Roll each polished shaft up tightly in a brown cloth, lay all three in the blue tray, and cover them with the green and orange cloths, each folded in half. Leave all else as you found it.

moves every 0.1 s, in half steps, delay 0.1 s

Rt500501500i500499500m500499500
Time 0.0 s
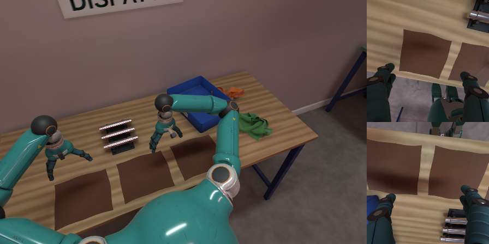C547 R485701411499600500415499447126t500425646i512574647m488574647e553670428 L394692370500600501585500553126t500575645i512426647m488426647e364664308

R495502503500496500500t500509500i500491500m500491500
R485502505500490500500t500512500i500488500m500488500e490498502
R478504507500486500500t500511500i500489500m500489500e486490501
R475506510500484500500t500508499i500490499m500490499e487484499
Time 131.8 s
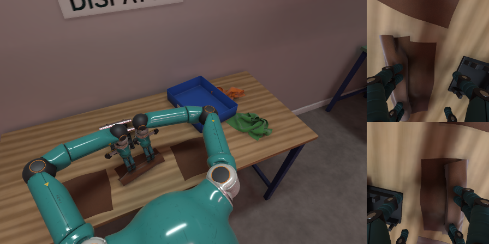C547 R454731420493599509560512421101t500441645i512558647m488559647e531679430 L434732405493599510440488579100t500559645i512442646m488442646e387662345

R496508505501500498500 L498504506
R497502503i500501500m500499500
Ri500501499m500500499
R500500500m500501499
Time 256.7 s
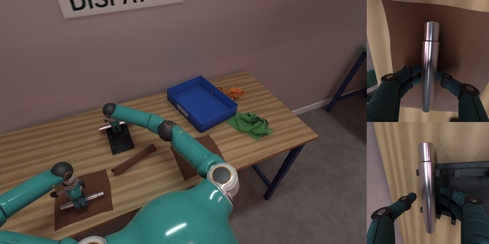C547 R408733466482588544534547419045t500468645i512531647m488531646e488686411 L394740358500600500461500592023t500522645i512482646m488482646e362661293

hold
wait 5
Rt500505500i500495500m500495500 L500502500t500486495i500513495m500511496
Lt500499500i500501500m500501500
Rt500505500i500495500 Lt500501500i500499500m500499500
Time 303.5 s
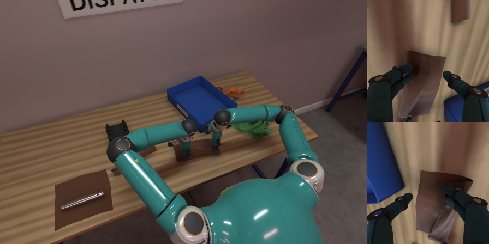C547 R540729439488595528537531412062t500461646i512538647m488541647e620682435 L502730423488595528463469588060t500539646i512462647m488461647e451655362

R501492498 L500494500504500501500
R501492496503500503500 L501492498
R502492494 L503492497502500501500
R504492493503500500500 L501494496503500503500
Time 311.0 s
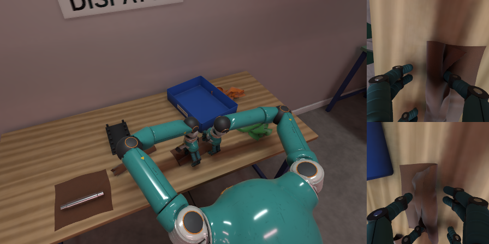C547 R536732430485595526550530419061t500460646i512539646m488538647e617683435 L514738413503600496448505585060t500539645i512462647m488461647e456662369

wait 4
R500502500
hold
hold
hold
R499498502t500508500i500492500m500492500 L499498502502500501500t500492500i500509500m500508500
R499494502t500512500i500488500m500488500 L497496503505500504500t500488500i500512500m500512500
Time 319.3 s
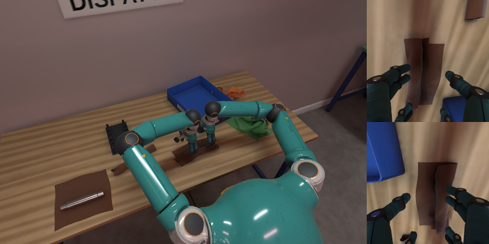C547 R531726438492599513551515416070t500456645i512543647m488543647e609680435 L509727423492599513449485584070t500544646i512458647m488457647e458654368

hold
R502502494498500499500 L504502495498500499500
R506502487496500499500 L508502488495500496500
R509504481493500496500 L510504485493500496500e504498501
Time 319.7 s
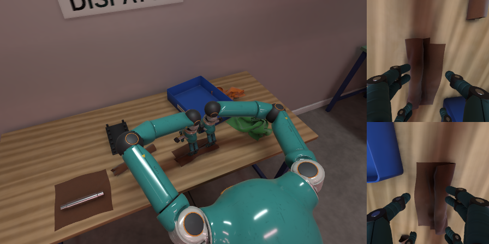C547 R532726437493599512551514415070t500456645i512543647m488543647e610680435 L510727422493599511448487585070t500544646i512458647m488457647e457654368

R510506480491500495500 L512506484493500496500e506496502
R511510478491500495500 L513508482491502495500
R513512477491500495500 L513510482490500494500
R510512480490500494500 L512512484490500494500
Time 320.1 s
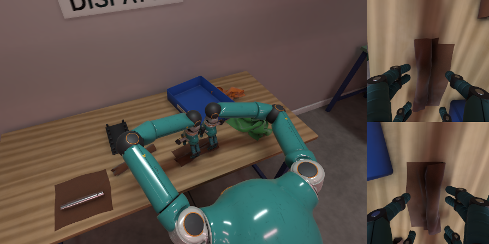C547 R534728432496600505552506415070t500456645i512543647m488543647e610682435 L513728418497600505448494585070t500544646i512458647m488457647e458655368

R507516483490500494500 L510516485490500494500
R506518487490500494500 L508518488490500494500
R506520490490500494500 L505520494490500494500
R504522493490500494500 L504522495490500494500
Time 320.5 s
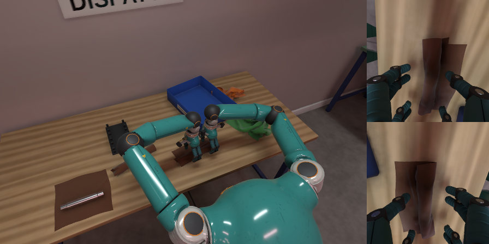C547 R536731429501600497552497415070t500456645i512543647m488543647e609684435 L515732415501600497448503586070t500544646i512458647m488457647e458658370

R503524497491500495500 L503524497491500495500
R501522498493500496500 L500522497494500495500
R501516496495500496500 L501518496495500496500
R504510493 L505510491
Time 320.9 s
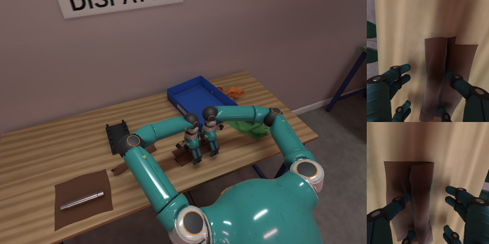C547 R536736428505600492552491415070t500456645i512543647m488543647e608687435 L515737415505600492448510585070t500544646i512458647m488457647e457662370

R506506490 L508504488
R506500490 L506500490
R504496493 L505498494
R505494494 L504496495
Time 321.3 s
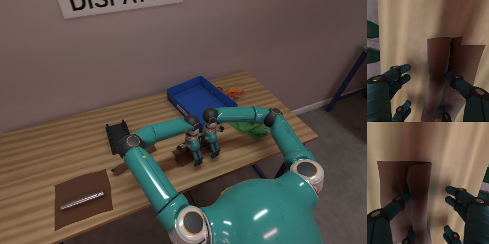C547 R538736426505600492552491415070t500456645i512543647m488543647e609687435 L517737413505600492448510585070t500545646i512458647m488457647e457661370

R505494494e506490500 L504494493
R505494491 L505494491
R504494490 L505494491
R506496490 L506496490
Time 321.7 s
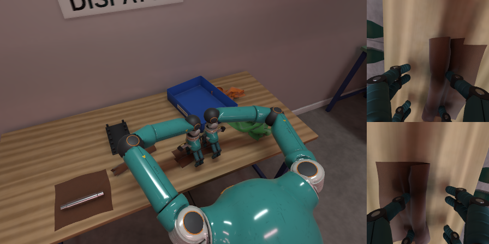C547 R539735424505600492552491415070t500456645i512543647m488543647e610686435 L518736411505600492448510585070t500545646i512458647m488457647e457660370

R506494490 L506494490t500499500
R508494488 L508494488
R508494488 L506494487
R508494488 L506494487
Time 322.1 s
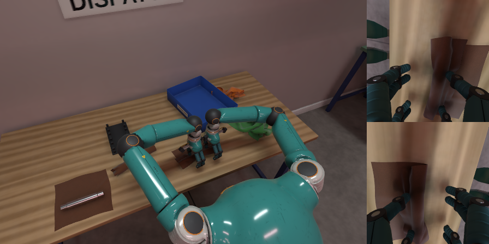C547 R540734421505600492552491415070t500456645i512543647m488543647e611685435 L519734408505600492448510585070t500544646i512458647m488457647e457659369

R508496488 L508496488
R509496487 L509496487
R508496485 L509496487
R506496487 L509496487
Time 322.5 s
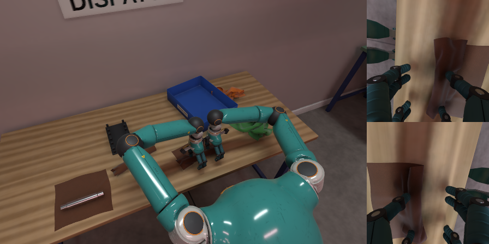C547 R542733419505600492552491415070t500456645i512543647m488543647e612685435 L521733405505600492448510585070t500544646i512458647m488457647e457658369

R508498488 L508498488
R508500488 L508498488
R508500488 L508498488
R508500488 L506500490
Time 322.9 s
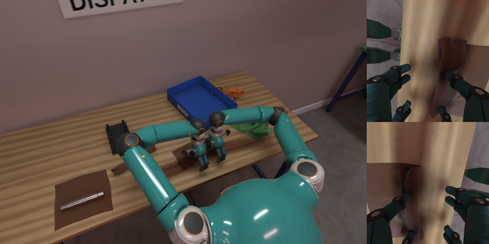C547 R544732416505600492552491415070t500456645i512543647m488543647e613685435 L523733403505600492448510585070t500544646i512458647m488457647e457657369

R508500488 L506500490
R506500490 L506500490
R506500490 L505500491
R505502491 L504500493
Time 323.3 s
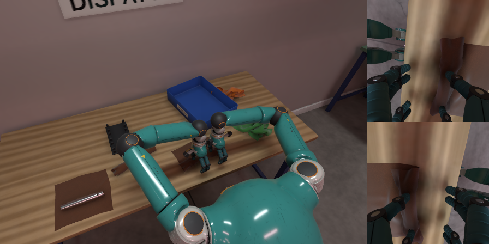C547 R545732414505600493552491415070t500456645i512543647m488543647e614685435 L524733401505600492448510585070t500544646i512458647m488457647e457657369

R504502493 L504500493
hold
hold
hold
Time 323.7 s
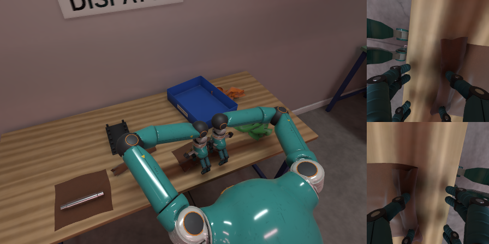C547 R545732413505600493552491415070t500456645i512543647m488543647e614685435 L524733400505600492448510585070t500544646i512458647m488457647e457657369

hold
R503502497497500500500 L503500497
R504502495 L504500495
R504504493497500497500 L505500494497500500500
R505504491 L505500491
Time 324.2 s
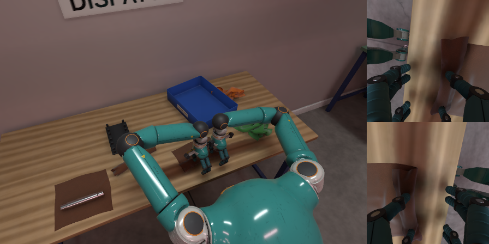C547 R546732412505600492552490415070t500456645i512543647m488543647e615685435 L525733399505599491448510585070t500544646i512458647m488457647e458657369

R506504490 L506502490498500499500
R506506490 L506502490
R507506492497500497500t500500501 L504502493
R504504495 L502500494
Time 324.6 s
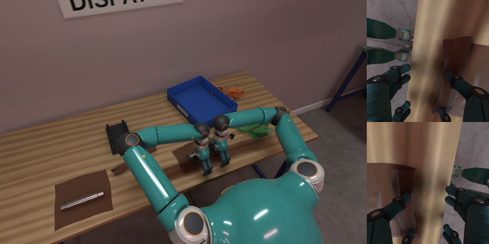C547 R547732410505599491552490415069t500457645i512543647m488543647e615685435 L526733396506599490449511585070t500544646i512458647m488457647e458657369

R501500498t500498501 L501496498
R500496500500500500500 L500492500
R499490502 L499488502
R499486502 L500486500502500501500
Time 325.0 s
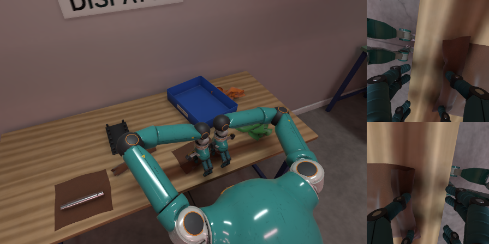C547 R548731409506599491552489415070t500456646i512543647m488543647e615685435 L526732396506599490449511585070t500544646i512458647m488457647e457656369

R500486500502500501500t500500499 L500488500
R500490503 L499490502502500501500
R498490509502500501500 L496488507502500501500
R492488515503500503500 L489488512503500503500
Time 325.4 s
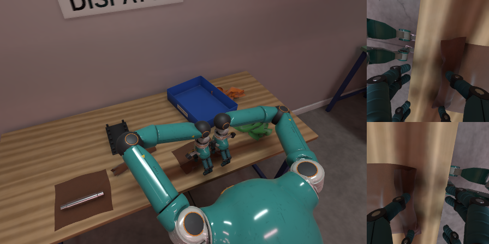C547 R547728410505600492552490415070t500456645i512543647m488543647e615683435 L526729397505600492448510585070t500544646i512458647m488457647e458655368

R489486522504500501500 L484486518504500501500
R487484526506500502500 L481486521504500501500
R486486531506500502500 L478486526505500504500
R485488535505500504500 L475488529506500505500
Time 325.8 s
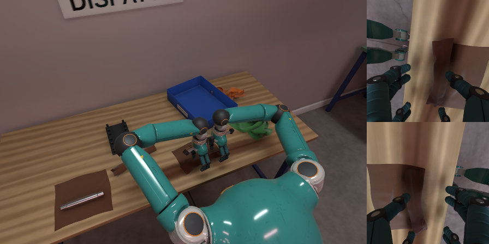C547 R545725416503600495552495415070t500456645i512543647m488543647e614681435 L522726402503600495448506585070t500544646i512458647m488457647e457654367

R484494536505500504500 L474492530
R481498539e494490500 L474498533504500501500e497496495
R480500541504500501500 L471502536
R481500542 L471500536502500501500
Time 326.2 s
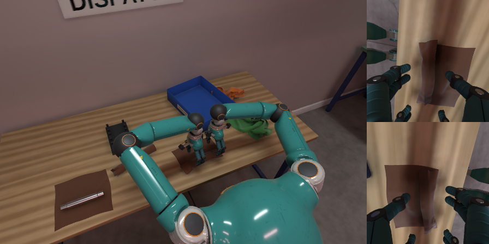C547 R541724424501600498552498415070t500456645i512543647m488543647e613680435 L516725409502600498448503585070t500544646i512458647m488457647e456653366

R483504541 L470502535502500501500
R481504542502500501500 L470504535
R483504541 L471506533502500501500
R484506539 L474508533
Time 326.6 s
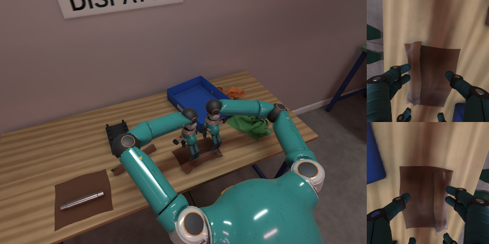C547 R537725433501600499552498415070t500456645i512543647m488543647e610680435 L509726416501600499448502585070t500544646i512458647m488457647e455655366

R485508535502500501500 L478508528502500501500
R488508532 L480508525
R489508528504500501500 L483508522
R491508522 L484508518502500501500
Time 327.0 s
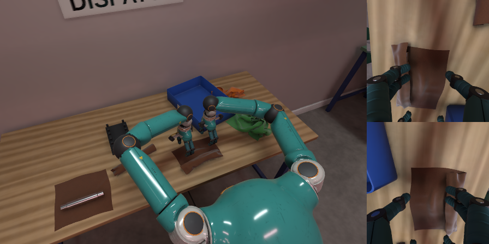C547 R534727440500600500552500415070t500456645i512543647m488543647e608681435 L505727422500600499448501585070t500544646i512458647m488457647e455657367

R495504512 L491504511
hold
hold
hold
hold
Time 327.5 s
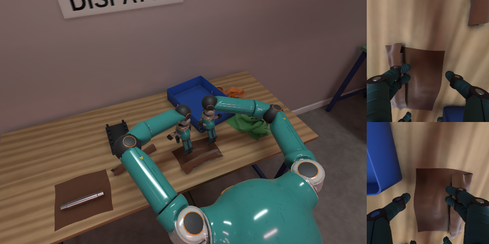C547 R534727442500600501552501415070t500456645i512543647m488543647e607681435 L504728423500600500448500585070t500544646i512458647m488457647e455658367

hold
hold
L500498500
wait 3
R501500490502500501500 L505500494504500501500
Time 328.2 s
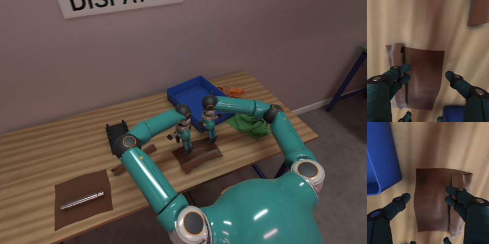C547 R534727442500600501552501415070t500456645i512543647m488543647e607681435 L504728423500600500448500585070t500544646i512458647m488457647e455658367

R500498479505500504500 L512498486506500502500
R502496470508500507500 L517496480509500505500
R504496466510500506500 L520496477510500506500
R503496463510500506500 L522496474510500506500
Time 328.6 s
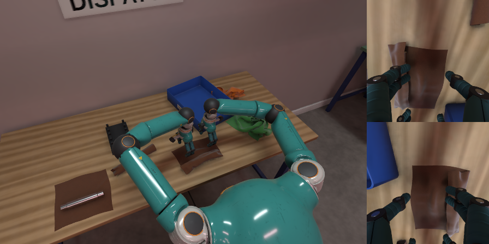C547 R534727436496600506552507415070t500456645i512543647m488543647e610681435 L507727420496600506448493585070t500544646i512458647m488457647e455655366

R503496463510500506500 L524498473512500508500
R505498461512500508500 L522498472513500509500
R506500463513500509500e513492501 L521498473513500509500e510478498
R509500465513500509500 L521498476513500509500e513478501
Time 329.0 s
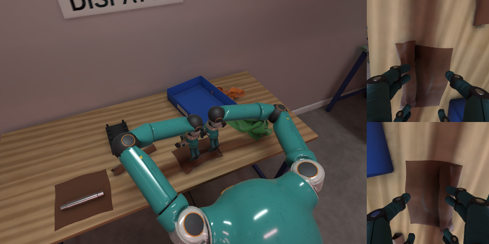C547 R535726428490598516551519416070t500456645i512543647m488543647e612680435 L512727414490598516449481584070t500544646i512458647m488457647e456651365

R509498468513500509500 L521500476513500509500e511482502
R512502471512500508500 L517502475512500508500
R511506475510500506500 L516506476512500508500
R511516478509500505500 L513516479510500506500
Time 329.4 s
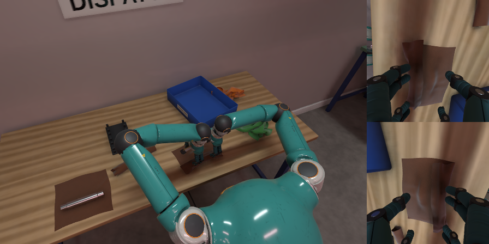C547 R537726422484595525549530418070t500456645i512543647m488543647e615680435 L516727409484595525451470582070t500544646i512458647m488457647e459648366

R512526481507500504500 L512526484507500504500
R508530488506500502500 L508530488504500501500
R502526494 L502528494502500501500
R500524500 L500524500502500501500
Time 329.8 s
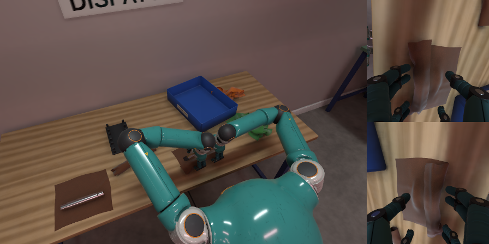C547 R538732420482594530549534420070t500456645i512543647m488543647e615683435 L517733406483594529451466580070t500544646i512458647m488457647e460651368

R497520503 L497518503
R498510506502500501500 L498510506
R496502507 L496504507
R495498509 L495500509502500501500
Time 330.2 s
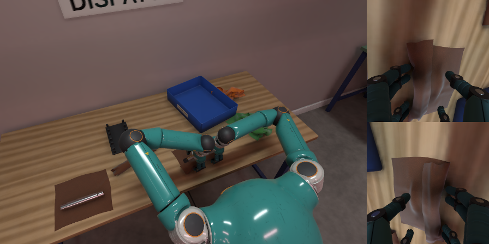C547 R538735421482594530549535420070t500456645i512543647m488543647e616685435 L517735408482594530451466580070t500544646i512458647m488457647e460653369

R494498510502500501500 L492498509
R494496510 L492496509502500501500
R495496509502500501500 L495496509502500501500
R495494509502500501500 L495494509
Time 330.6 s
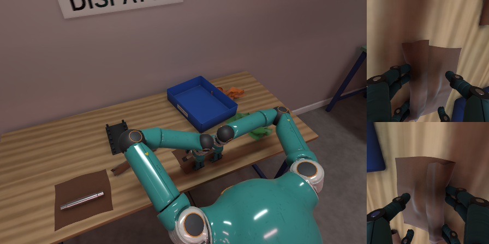C547 R537734423481593531548536420070t500456645i512543647m488543647e615685435 L515735409481593531452464580070t500544646i512458647m488457647e460652369

R495492509 L495492509502500501500e503490497
R496490507 L496490507
R496490505502500501500 L498490506
R497490503 L497490503
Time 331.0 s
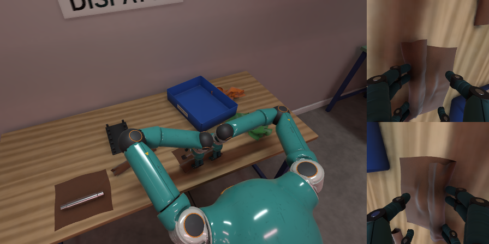C547 R536732424481593531548537420070t500456645i512543647m488543647e615684435 L514733411481593531452463580070t500544646i512458647m488457647e460651368

R497490503 L499490502
R499492502 L500490500
R500492500 L500490500
R501488498498500499500 L500488500
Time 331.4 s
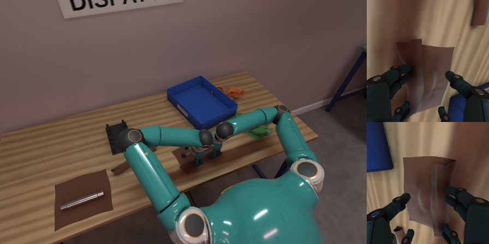C547 R535730424480593532548537421070t500456645i512543647m488543647e615682435 L514730411481593531452463580070t500544646i512458647m488457647e460650368

R500488500 L500488500498500499500
R500488500498500499500 L500488500
R500490500 L500490500498500499500
hold
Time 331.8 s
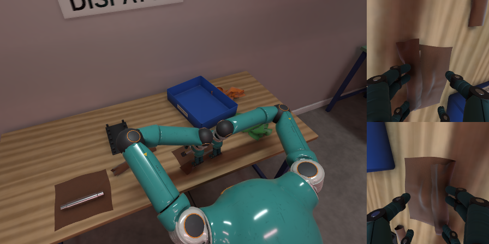C547 R535728424481593531548536420070t500456645i512543647m488543647e615681435 L514728411481593531452464580070t500544646i512458647m488457647e459649367

hold
hold
R500500503498500499500t500509500i500492500m500492500 L497500503498500499500t500492500i500508500m500508500
R499500507497500497500t500512500i500488500m500488500 L496500505497500497500t500488500i500512500m500512500
R498500509494500498500t500512500i500488500m500488500 L493500508494500498500t500488500i500512500m500512500
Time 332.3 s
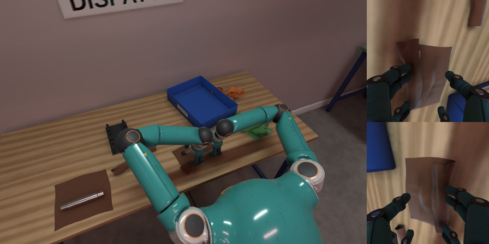C547 R536727425482594530549535420063t500460645i512540647m488540647e615681435 L514728412482594530451465580063t500541646i512461647m488460647e459649366

R498500509493500496500t500512500i500488500m500488500 L492500509493500496500t500488500i500512500m500512500
R498500511493500496500t500512500i500488500m500488500 L491500511493500496500t500488500i500512500m500512500
R497500513493500496500t500503499i500498499m500497499 L489500512494500495500t500497499i500504499m500503499
R495500517491500495500t500506499i500495499m500494499 L488500514492500493500t500493498i500506498m500506499
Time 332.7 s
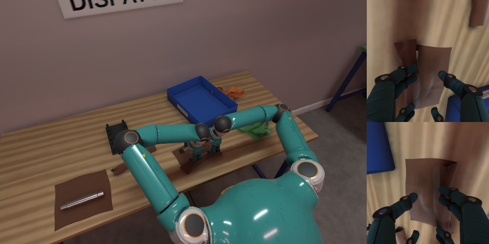C547 R535727427484596525549529418034t500475645i512525647m488525647e615681435 L512728414485596525450471582034t500526646i512475647m488474647e457650365

R497500519492500493500t500501500i500499500m500499500 L490500515491500495500t500499500i500502500m500501500
R496500520492500493500t500504500i500496500m500496500 L488500516490500494500t500495500i500504500m500504500
R496500520490500494500t500501501i500498501 L487500518490500494500t500494499i500505499m500505499
R493500520490500494500t500501500i500499500m500498500 L484502518490500494500t500499500i500501500m500501500
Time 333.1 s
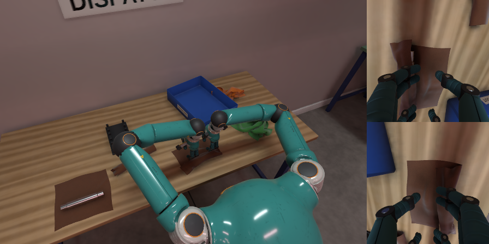C547 R534728431489598518551522417029t500477645i512523646m488523647e613681435 L510728417489598518449479584027t500522645i512479647m488477646e456652365

R493502520490500494500t500505499i500497499m500496499 L484502518490500494500t500497499i500503499m500503499
R494504522490500494500t500501500i500499500m500499500 L484502518490500494500t500502501i500498501m500500501e499506502
R494504524491500495500t500504499i500497499m500497499 L484504521490500494500t500502501e500508506
R492508527491500495500t500498501i500500501m500501501 L483508522491500495500e502512507
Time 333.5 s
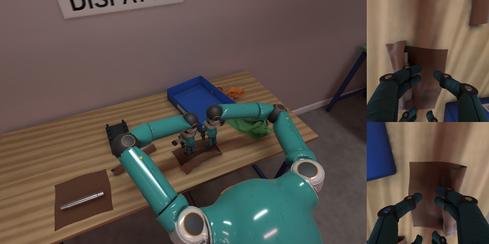C547 R533728435494599510552512415024t500480645i512521646m488520646e610681435 L506728421494599510448488585023t500520645i512480646m488479646e455655366

R490512529491500495500 L482512524493500496500
R492516527492500493500 L482518524493500496500
R492516525494500495500 L484518521494500495500
R494520519494500498500 L488520516494500495500
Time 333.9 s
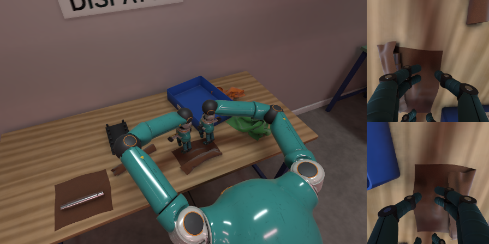C547 R531731441498600504552504415026t500479646i512521647m488521647e606683435 L503731426497600504448495585026t500522645i512479647m488479647e456658368

R497522513494500498500 L491520511493500496500
R498520506497500497500 L496518505
R499518502 L499518502
R500516500 L500518500
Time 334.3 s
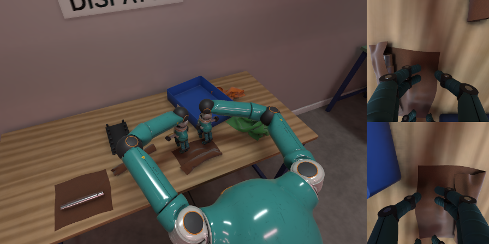C547 R531735443500600500552500415026t500478646i512521647m488521647e604685435 L501736427500600500448500585026t500522645i512479647m488479647e456662370

R500516500 L500516500
R500516500 L500514500
R500512500 L500512500
hold
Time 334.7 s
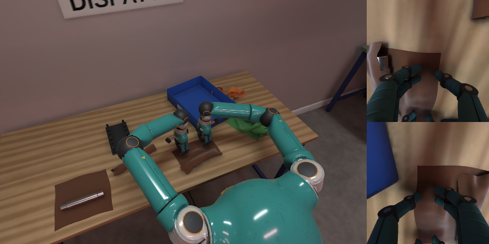C547 R531738443500600500552501415026t500478646i512521647m488521647e605686434 L501739428500600500448500585026t500522645i512479647m488479647e456663370

R500502500 L500502500
hold
hold
R500502500498500499500 L500502500
R500504500 L501506498498500499500
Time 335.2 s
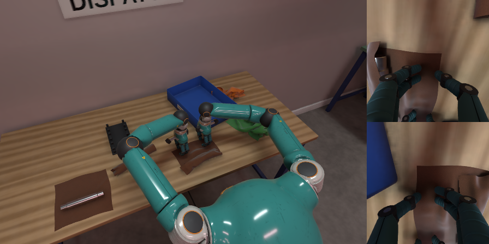C547 R531739443500600500552500415026t500478646i512521647m488521647e604687434 L501740427500600500448500585026t500522645i512479647m488479647e456663370

R500506500498500499500 L501508498
R501508498 L500508500498500499500
R501506498497500500500 L500508500498500499500
R500508500 L500506500
